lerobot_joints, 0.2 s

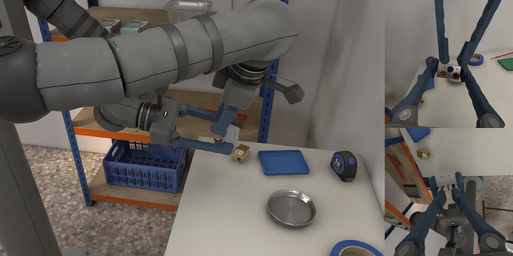R joints 87 5 -81 48 -112 115 1, 604 33 236, -28 31 -91, 3 -94 -33, 14. L joints 37 19 -67 110 -5 -99 85, 618 51 195, 98 9 -17, 3 -94 -33, 49. Camera 696 -534 614, -21 80 -56, 97 26 0
{"right_j1.pos": 86.8, "right_j2.pos": 5.4, "right_j3.pos": -80.8, "right_j4.pos": 48.3, "right_j5.pos": -111.7, "right_j6.pos": 115.2, "right_j7.pos": 1.5, "right_grip.pos": 11, "left_j1.pos": 36.6, "left_j2.pos": 19.5, "left_j3.pos": -67.0, "left_j4.pos": 110.1, "left_j5.pos": -5.1, "left_j6.pos": -98.5, "left_j7.pos": 84.8, "left_grip.pos": 39}

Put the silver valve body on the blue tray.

{"right_j1.pos": 91.2, "right_j2.pos": 3.2, "right_j3.pos": -82.9, "right_j4.pos": 40.4, "right_j5.pos": -110.6, "right_j6.pos": 119.9, "right_j7.pos": -5.5, "right_grip.pos": 11, "left_j1.pos": 36.6, "left_j2.pos": 19.8, "left_j3.pos": -66.7, "left_j4.pos": 110.1, "left_j5.pos": -4.6, "left_j6.pos": -98.2, "left_j7.pos": 84.6, "left_grip.pos": 31}
